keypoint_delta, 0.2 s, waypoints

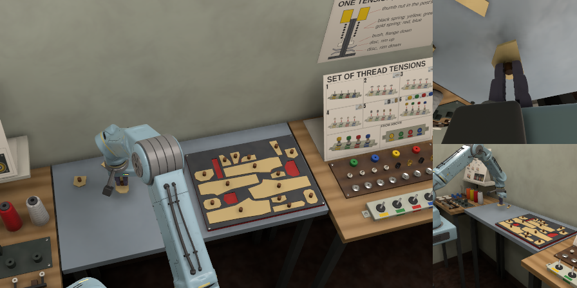R -231 1284 875, 0 100 0, 100 0 5, 10. Base. Camera 1343, 4 78 63, 100 -5 0

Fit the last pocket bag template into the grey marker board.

R616499522510499500490499499 B500500500
